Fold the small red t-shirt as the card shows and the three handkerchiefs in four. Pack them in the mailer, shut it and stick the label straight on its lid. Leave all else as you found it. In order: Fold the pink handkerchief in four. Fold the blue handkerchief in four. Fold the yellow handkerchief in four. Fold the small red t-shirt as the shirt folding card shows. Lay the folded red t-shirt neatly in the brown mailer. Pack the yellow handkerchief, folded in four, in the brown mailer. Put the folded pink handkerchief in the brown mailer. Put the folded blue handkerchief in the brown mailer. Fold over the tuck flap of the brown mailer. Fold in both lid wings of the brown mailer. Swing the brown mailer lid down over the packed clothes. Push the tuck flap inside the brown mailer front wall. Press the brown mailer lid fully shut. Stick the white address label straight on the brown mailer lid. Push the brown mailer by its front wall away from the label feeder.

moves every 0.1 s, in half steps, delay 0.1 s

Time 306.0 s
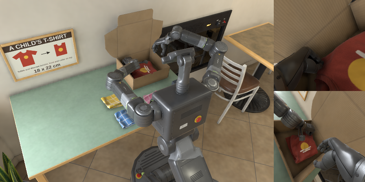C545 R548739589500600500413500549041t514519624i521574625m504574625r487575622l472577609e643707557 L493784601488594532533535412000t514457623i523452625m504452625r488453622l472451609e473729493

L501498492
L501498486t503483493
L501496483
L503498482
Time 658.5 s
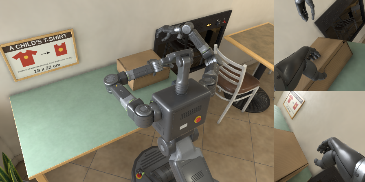C545 R554722611458588524418452532030t515524624i521569625m504569625r487570622l473572609e648735557 L540758559497597526510526404062t515492625i521414625m504415625r487414622l472412610e471733492

hold
hold
hold
L499500498
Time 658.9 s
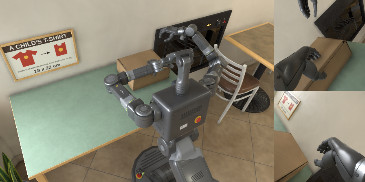C545 R556722611456586525421450535031t515524624i521570625m504570625r487571622l473572609e650735556 L540759559497597526510526404062t515492625i521414625m504415626r487414622l472412610e471734492

R500498497 Lm499500500
hold
R499500498
Lm500499500
R497498497
hold
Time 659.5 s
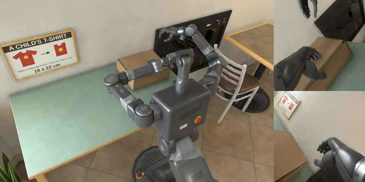C545 R556722611456587525421450535031t515524624i521570625m504570625r487571622l473572609e650735556 L540759559497597526510526404062t515492625i521414625m504415625r487414622l472412610e471734492

hold
L499500498
L499502498
L499504498
L500506497
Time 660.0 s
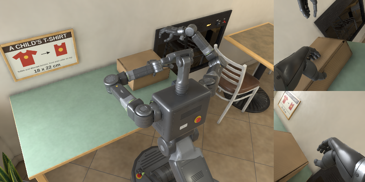C545 R556722611456587525421450535031t515524624i521570625m504570625r487571622l473572609e650735556 L540759559497597526510526404063t515492625i521414625m504415625r487414622l472412610e471734492

L499506496m499499500
L499504496
L499504498
L499504498
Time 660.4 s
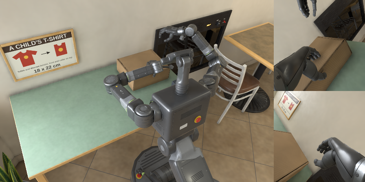C545 R556722611456587525421450535031t515524624i521570625m504570625r487571622l473572609e650735556 L540761559497597526510526404063t515492625i521414625m503414625r487414622l472412610e471735492

L499504498
L500504497m500500501
hold
L500500497
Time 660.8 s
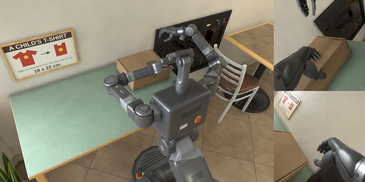C545 R556722611456587525421450535031t515524624i521570625m504570625r487571622l473572609e650735556 L540762559497597526510526404063t515492625i521414625m503414625r487414622l472412610e471735492

Lm501500500
hold
Lt500499500i500501500m501501500r500501500
R501498492503504503500 L500494497t501496500i500502500l500501500
R501500486504508507500 L502486496t501491500i500504500m500503500r500502500l500502500
R501502480504510510500 L500478494t501487499i500507500m500505499
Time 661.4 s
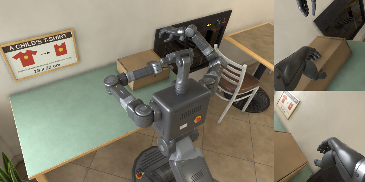C545 R556722610455585527423448536031t515524624i521570625m504570625r487571622l473572609e652736554 L540761559497597526510526404057t515488625i521416625m504415626r487415622l473413610e471735492

R500502476505512512500 L500474494m500505499r500502500l500502499
R499502474505512515500 L499474496t499505500i500499500m500501500e500480503
R498504473505514515500 L500472497t499507501i500499500m500501501r500503500l500502500
R499506472505516515500 L500472497
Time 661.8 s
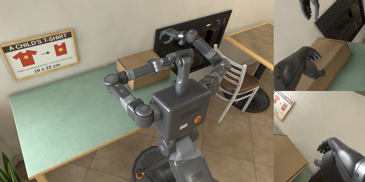C545 R556723605450579534432439542031t515524624i521570625m504570625r487571622l473572609e659737550 L540756559497597526510526404051t515485624i521419626m504419625r487417622l473416609e471731492

R501506470506516516500 L500472497t500498500i500502500m500502500l500503500
R499508469507514515500 L497470497503502500500t500498500i500501500m500501500r500504500l500504500
R499508469506510510500 L493470495t501493499i500503499m500502499r500507500l500506500
R498506470507510508500e517502486 L488470495503502500500t500497500i500504500m500504500r500504499l500503500
